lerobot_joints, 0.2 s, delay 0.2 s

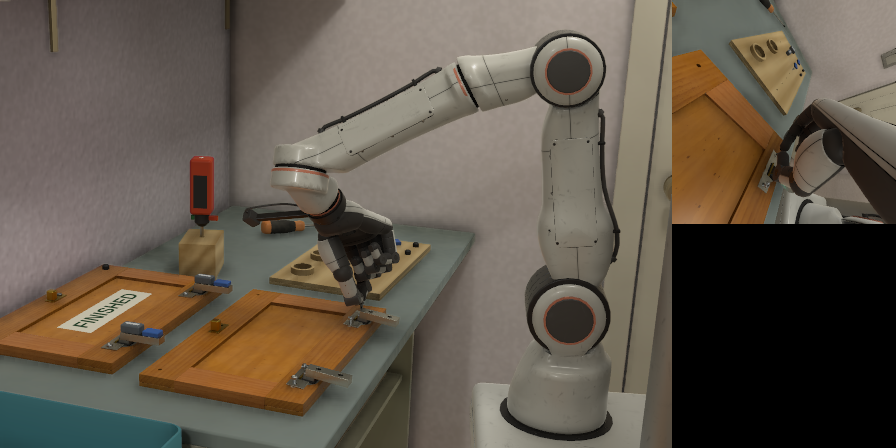R joints 2 -1 121 -67 106 70, 374 -133 840, -33 7 -94, -22 -98 0, 0, tips 25 54 155, 27 77 158, 9 63 97, -14 58 87, -30 57 78. Torso joints 317. Camera 274 1383 1391, 10 -96 -26, -99 -11 3
{"j1.pos": 2.4, "j2.pos": -1.0, "j3.pos": 120.7, "j4.pos": -66.7, "j5.pos": 105.9, "j6.pos": 69.7, "grip.pos": 0, "thumb_x.pos": 24.7, "thumb_y.pos": 53.6, "thumb_z.pos": 155.2, "index_x.pos": 26.7, "index_y.pos": 76.6, "index_z.pos": 157.6, "middle_x.pos": 9.4, "middle_y.pos": 62.6, "middle_z.pos": 96.6, "ring_x.pos": -13.8, "ring_y.pos": 58.4, "ring_z.pos": 86.8, "little_x.pos": -30.0, "little_y.pos": 57.3, "little_z.pos": 78.5, "t1.pos": 317.1}

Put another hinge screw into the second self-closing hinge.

{"j1.pos": 2.0, "j2.pos": -0.8, "j3.pos": 121.0, "j4.pos": -66.3, "j5.pos": 105.6, "j6.pos": 70.4, "grip.pos": 0, "thumb_x.pos": 25.3, "thumb_y.pos": 57.1, "thumb_z.pos": 153.7, "index_x.pos": 27.2, "index_y.pos": 73.5, "index_z.pos": 156.0, "middle_x.pos": 9.4, "middle_y.pos": 62.6, "middle_z.pos": 96.5, "ring_x.pos": -13.9, "ring_y.pos": 58.4, "ring_z.pos": 86.7, "little_x.pos": -29.4, "little_y.pos": 57.4, "little_z.pos": 78.3, "t1.pos": 317.1}
